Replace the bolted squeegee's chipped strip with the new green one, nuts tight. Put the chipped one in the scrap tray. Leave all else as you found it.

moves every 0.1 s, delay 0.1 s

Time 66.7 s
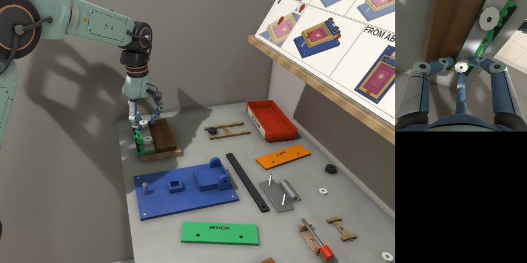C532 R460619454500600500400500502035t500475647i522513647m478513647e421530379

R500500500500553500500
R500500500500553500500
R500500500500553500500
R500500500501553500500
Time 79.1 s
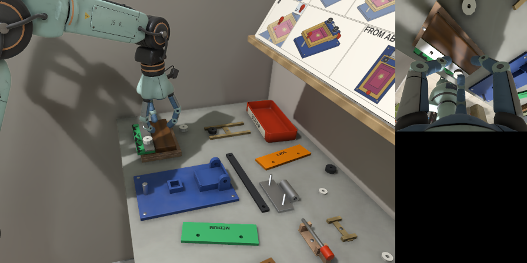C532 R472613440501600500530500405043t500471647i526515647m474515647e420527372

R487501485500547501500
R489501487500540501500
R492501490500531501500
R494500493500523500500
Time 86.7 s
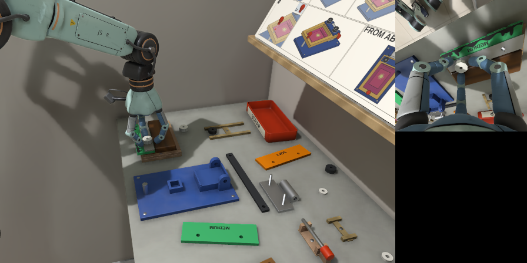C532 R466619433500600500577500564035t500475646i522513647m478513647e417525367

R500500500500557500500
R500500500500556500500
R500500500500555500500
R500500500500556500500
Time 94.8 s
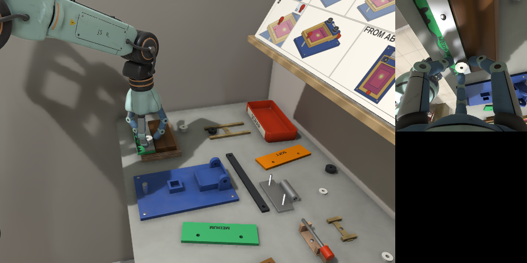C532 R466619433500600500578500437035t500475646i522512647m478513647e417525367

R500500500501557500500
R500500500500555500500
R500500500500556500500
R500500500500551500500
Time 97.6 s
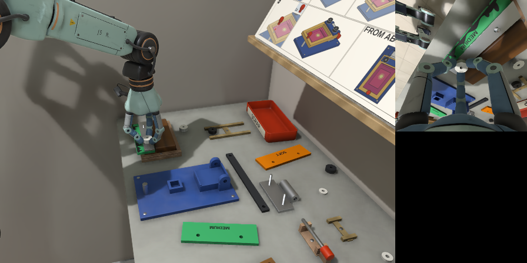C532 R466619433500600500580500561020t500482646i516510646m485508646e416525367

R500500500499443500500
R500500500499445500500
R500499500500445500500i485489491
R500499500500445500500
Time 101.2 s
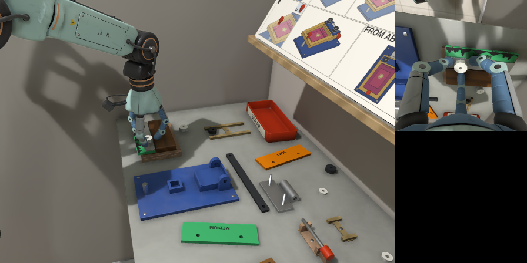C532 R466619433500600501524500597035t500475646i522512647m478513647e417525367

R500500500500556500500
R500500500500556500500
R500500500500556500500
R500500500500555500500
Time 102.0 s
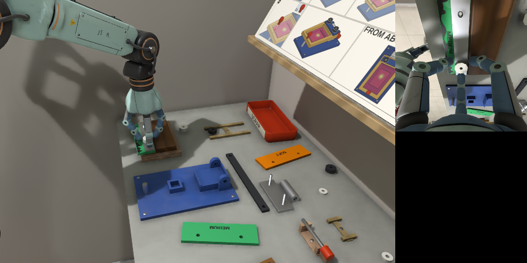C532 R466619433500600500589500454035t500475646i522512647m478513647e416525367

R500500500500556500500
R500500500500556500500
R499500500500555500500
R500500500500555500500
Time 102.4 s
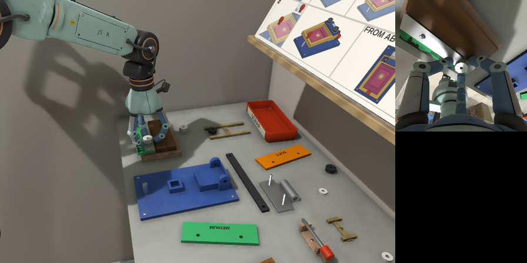C532 R466619433500600500524500403035t500475646i522512647m478513647e417525368

R500500500500555500500
R500500500500552499500
R500500500500532499500
R500500500500511500500
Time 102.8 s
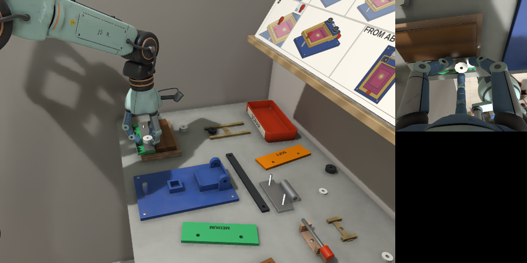C532 R466619433500600500459500409035t500475646i522512647m478513647e417525368

hold
hold
Rt500504500i496498500m504497500
R500500500501499500500
Ri496498500m504497500
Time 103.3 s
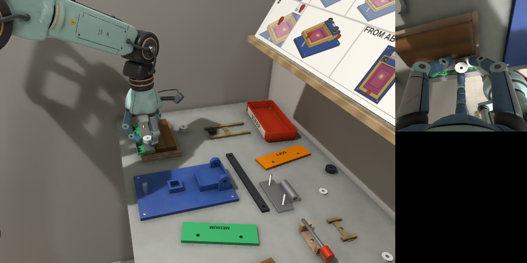C532 R466619433500600500455500411032t500476646i521512647m479512647e417525367

R500500500500499500500t500504501i495498500m505497500
R500500500t500504501i496498500m505498500
R500500500500495500500t500504500i495497500m505498500
R500500500500476500500t500506500i500500499m500500499
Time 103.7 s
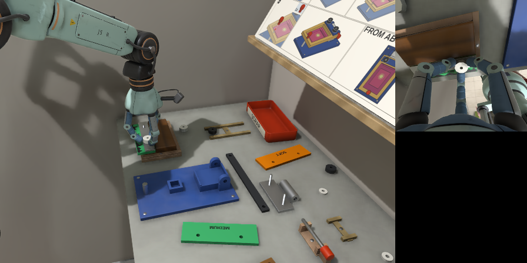C532 R466619433500600500456500410024t500480647i517510647m483510647e417525367

R500500500500455500500t500505497i493496496m507496496
R500500500500445500500t500510495i487492493m513492493
R500500500499445500500t500513493i482489490m519489490
R500500500499444500500
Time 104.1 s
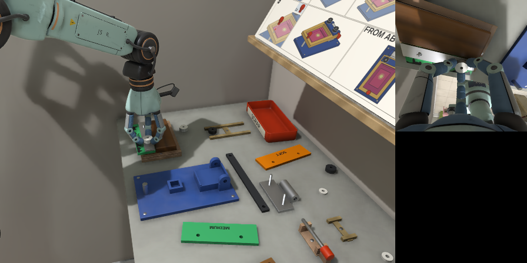C532 R466619433500600500511500401021t500482647i516510646m484509647e416525367

R500499500500445500500m517491491
R500499500500444500500
R500500500500444500500
R500500500500444500500
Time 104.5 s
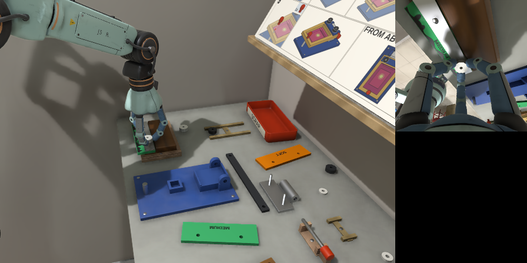C532 R466619433500600500587500451020t500482646i516510646m484509646e416525367

R500499500500444500500
R500499500499444500500
R500499500499444500500
R500499500500444500500
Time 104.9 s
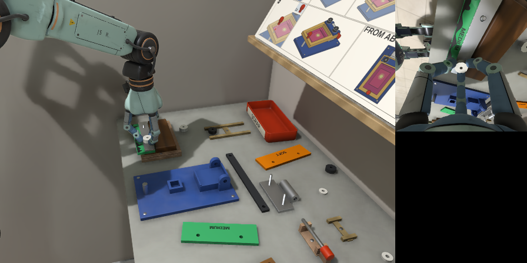C532 R466619433500600500594500534020t500482646i516510646m484509646e416525367

R500499500500445501500
R500500500499444500500
R500500500499445500500i485489491
R500499500500444500500
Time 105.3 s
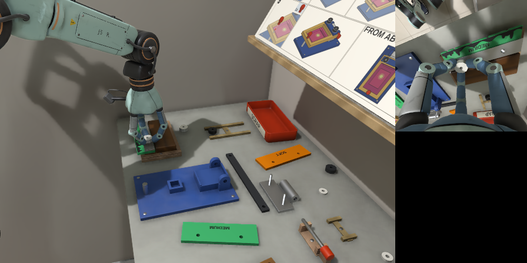C532 R466619433500600500547500588020t500482646i516510646m485509646e417525367

R500499500500444500500
R500499500500443500500
R500499500500444500500
R500499500500445500500
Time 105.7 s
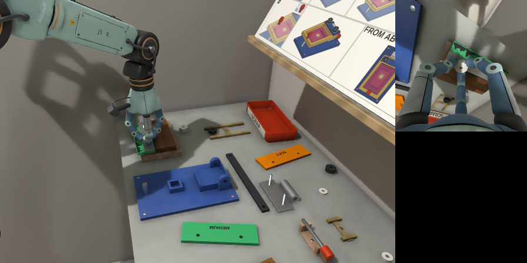C532 R466619433500600500464500593020t500482646i516509646m485509646e417525367

R500499500499445500500
R500500500499444500500
R500500500500443500500
R500499500500443500500
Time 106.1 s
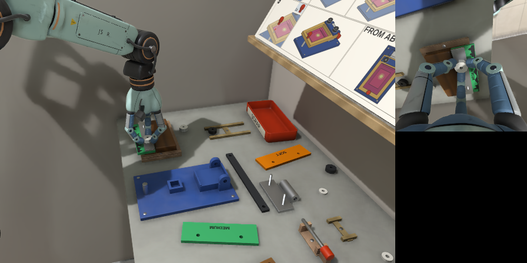C532 R466619433500600500407500536020t500482646i516509646m485509646e417525368

R500499500500445500500
R500499500500445500500
R500499500500448500500
R500499500500468500500
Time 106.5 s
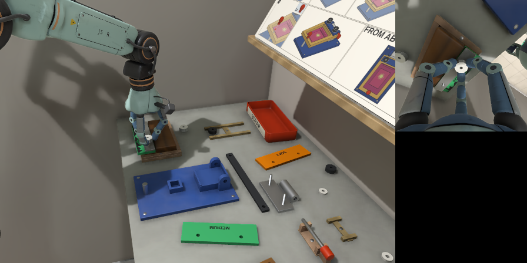C532 R466619433500600500411500454020t500482646i516509646m485509646e417525368

R500500500500488500500
hold
hold
Rt500510496i488492494m512492494
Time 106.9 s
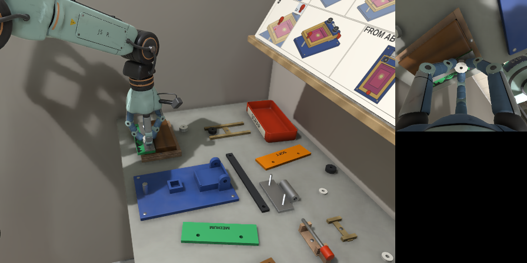C532 R466619433500600500428500430020t500482646i516509646m485509646e417525368

R500499500500501500500t500503498i496497498m504497498
Rt500499500i501501500m499501500
R500500500500505500500t500497500i503502500m497502500
R500500500500523500500t500495500i504502500m496502500
R500500500500542500500t500493500i505503500m494503500
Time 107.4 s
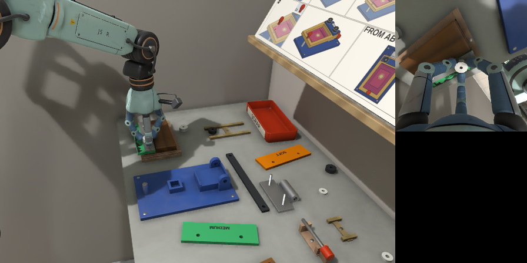C532 R466619433500600500423500436025t500480647i518511647m483511647e417525367

R500500500500552500500t500495500i503502500m496502500
R500501500500553500500t500498500
R500501500500553500500
R500500500500553500500
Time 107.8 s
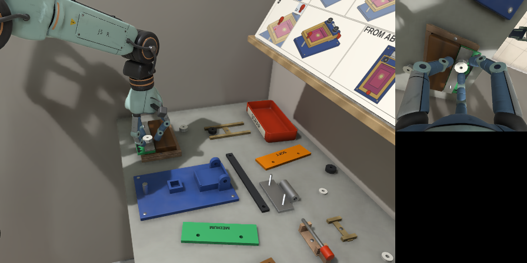C532 R466619433500600500400500508035t500474647i522513647m478513647e417525368

R500500500500553500500
R500500500500554500500
R500500500500554500500
R500500500500552500500
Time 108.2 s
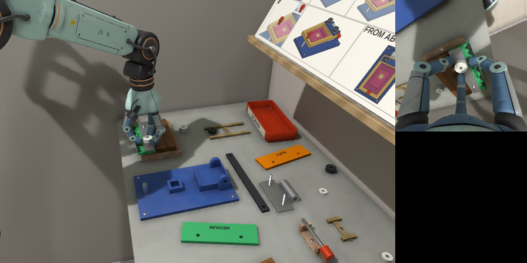C532 R466619433500600500437500578035t500475647i522513647m478513647e417525368

R500500500500553500500
R500500500500554500500
R500500500500553500500
R500500500500554499500
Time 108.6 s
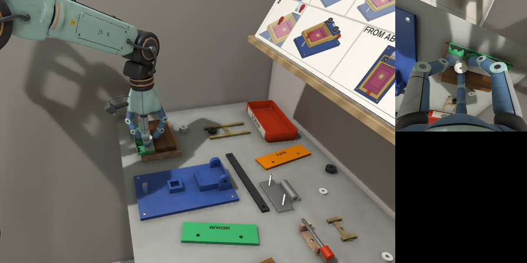C532 R466619433500600500502500600035t500475647i522513647m478513647e417525368

R500500500500553499500
R500500500501553500500
R500500500501553500500
R500500500500553500500
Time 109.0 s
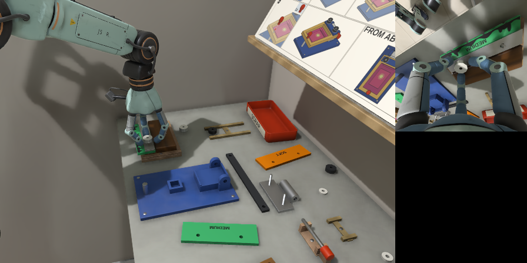C532 R466619433500600500574500567035t500475647i522513647m478513647e417525367

R500500500500554500500
R500500500501554500500
R500500500501553500500
R500500500500549500500
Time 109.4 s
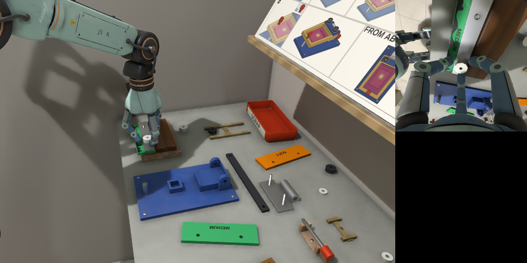C532 R466619433500600500600500492035t500475647i522513647m478513647e417525367

R500500500500530500500
R500500500500511500500
hold
hold
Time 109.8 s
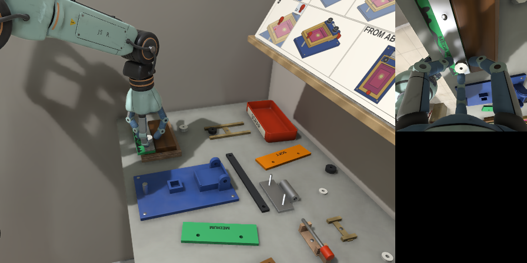C532 R466619433500600500585500448035t500475647i522513647m478513647e417525367

Rt500505500i496497500m505497500
R500500499500499500500
Rt500505500i496497500
R500500500500499500500t500505500i495497500m505497500
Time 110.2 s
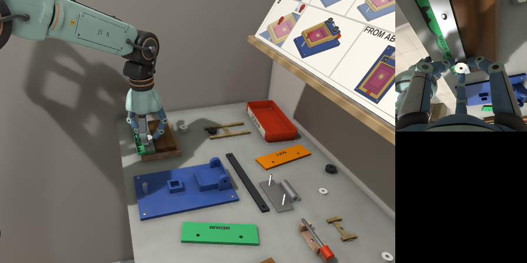C532 R466619433500600500586500448026t500479647i518510647m482511647e417525367

Rt500505500i495498500m505497500
R500500500500495500500t500500499i499500500m505497500
R500500500500477500500t500505498i494497497m506496497
R500501500500458500500t500510495i488493493m512493492
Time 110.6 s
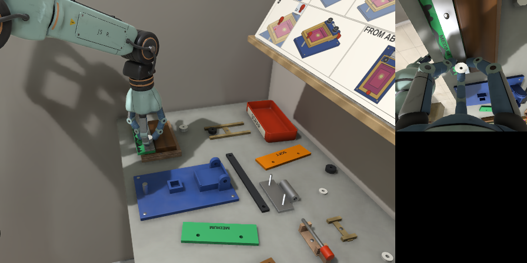C532 R466619433500600500593500463023t500480647i517510647m484509648e417525367

R500501500500449500500t500513494i485490491m515492490
R500500500500447500500t500514494i484490491m517491490
R500499500500446500500t500513494
R500499500499447500500
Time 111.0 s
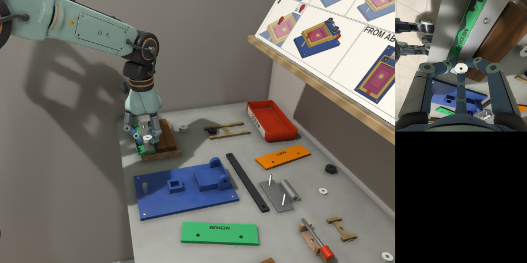C532 R466619433500600500592500539020t500482646i516509646m485509646e416525367

R500499500499447500500m516490491
R500499500500447500500
R500499500500447500500
R500500500500446500500
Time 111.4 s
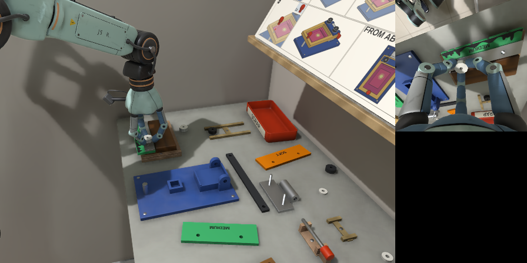C532 R466619433500600500545500589020t500482646i516509646m485509646e417525367

R500500500500446500500
R500499500500448500500
R500499500499448500500
R500499500499447500500
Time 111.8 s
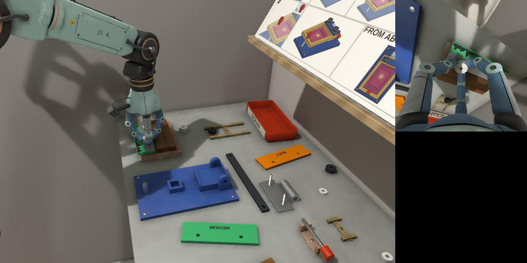C532 R466619433500600500458500591020t500482646i516509646m485509646e417525367

R500499500500446500500
R500499500500446500500
R500500500500447500500
R500501500500447500500
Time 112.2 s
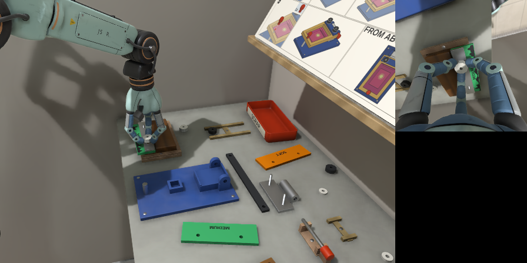C532 R466619433500600500405500532020t500482646i516509646m485509646e417525367

R500500500500446500500
R500500500500447500500
R500500500500448500500
R500500499500451500500
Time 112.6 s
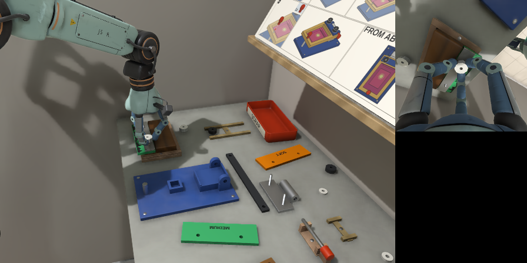C532 R466619433500600500412500453020t500482646i516509646m485509646e417525367

R500500499500470500500
R500500500500489500500
hold
Ri484492492
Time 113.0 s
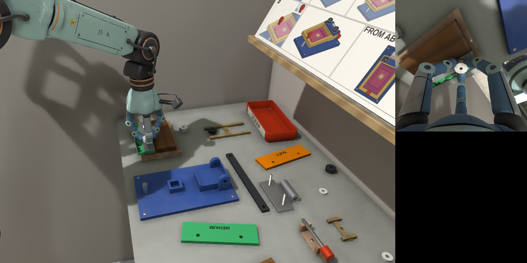C532 R466619433500600500428500431020t500482646i516509646m485509646e417525367

hold
R500499500
R500498500
R500497500
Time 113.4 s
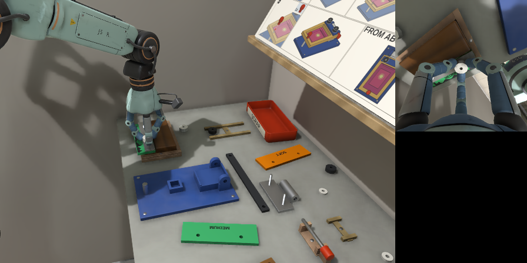C532 R466618433500600500428500431020t500482646i516509646m485509646e417525367

hold
R500499500
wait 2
R502492501500506499500
R506486502500514499500
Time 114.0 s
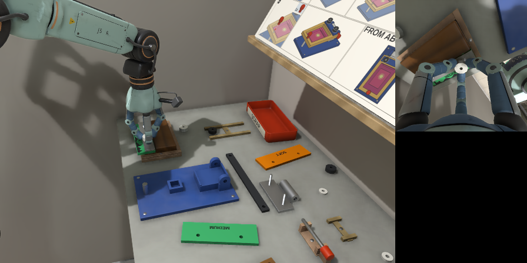C532 R467617433500600500427500432020t500482646i516509646m485509646e416524367

R512488504500529500500
R517493506500544500500
R520496507500550500500
R521498507501551500500
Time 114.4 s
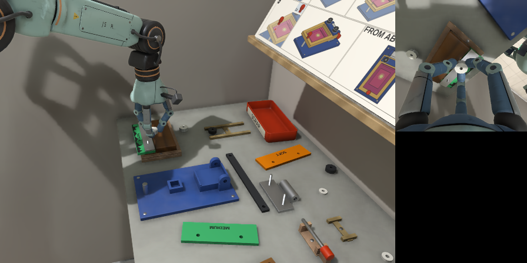C532 R472613435500600500403500477020t500482646i516509646m485509646e419526370

R521500507500552500500
R521501507500554500500
R521502508500552500500
R521502507500552500500
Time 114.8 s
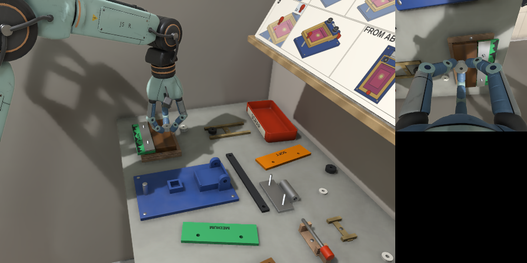C532 R481613437500600500411500545020t500482646i516509646m485509646e423529374

R521502507500552499500
R521502508500553499500
R521504507500552500500
R520508506501547500500
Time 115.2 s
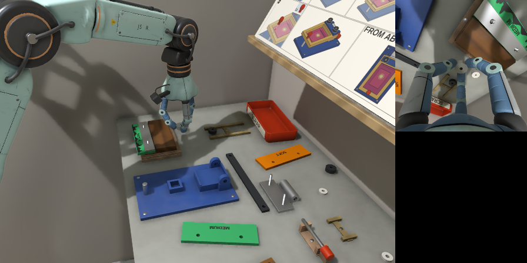C532 R490614440500600499470501595020t500482646i516509646m485509646e430534379

R513518505501533499500
R507527503500518499500
R503526501
R501519500
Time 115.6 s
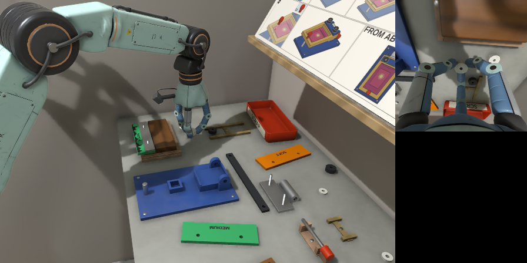C532 R496621442500600500521500598020t500482646i516509646m485509646e435538383

R499509499501500500500
hold
hold
hold
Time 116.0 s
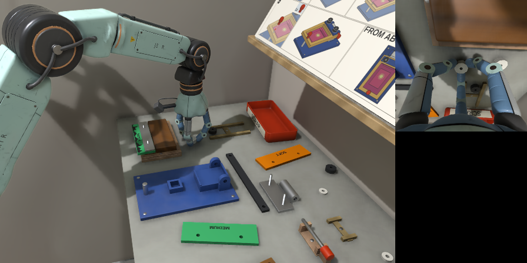C532 R496626442500600500522500598020t500482646i516509646m485509646e435539383

hold
R500501501
R500502501
R500503500
R500503499
R500503500
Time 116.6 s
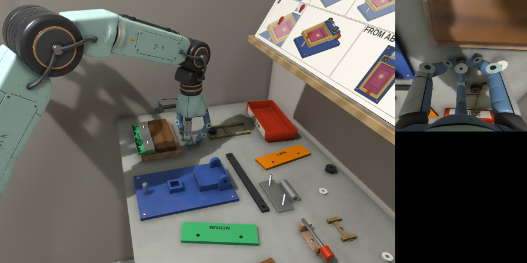C532 R496627442500600500522500598020t500482646i516509646m485509646e436539384

R500503500
R500503500
R500503500
R500500500
hold
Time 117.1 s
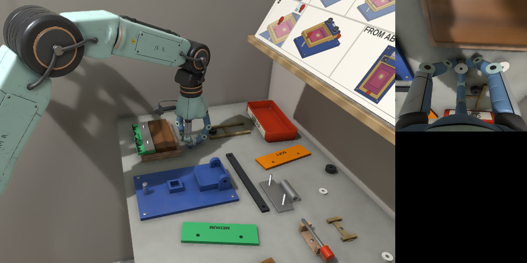C532 R496628442500600500522500598020t500482646i516509646m485509646e436539384

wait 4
Rt500506498i492496497m509495496
Rt500501500i499500500m501500500
Rt500498500i502501500m498501500
R500499500t500496500i503502500m496502500
R500495500t500491499i507504499m492504499
R500489500t500491500i508504500m492504500
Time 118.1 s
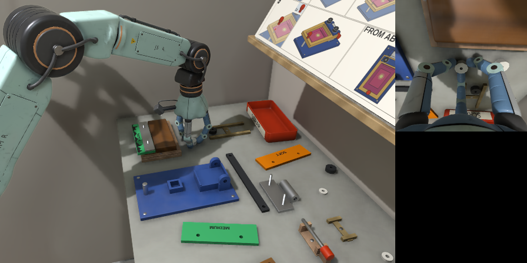C532 R496628442500600500522500598025t500480646i518510647m482511647e436539384

R500484500t500494500i505503500m494503500
R500484500m498501500
R500490500
hold
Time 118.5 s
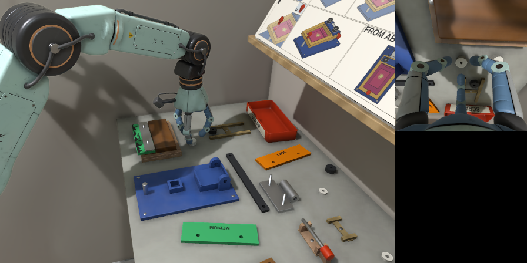C532 R496622442500600500522500598040t500472646i524514646m475514647e435538383

hold
hold
R500490500t500504500i496498500m504498500
R498481500498499499500
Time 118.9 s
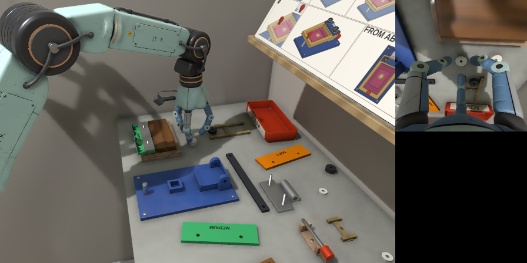C532 R496619442500600500522500598039t500472646i524514646m476514646e434538383

R486481498493491494500t500504500i496498500m504498500
R474487498487482489500t500504500i496498500m504498500
R467493497484476487500t500502499i497498499m503498499
R465499497482473486500t500506498i492495497m508495497
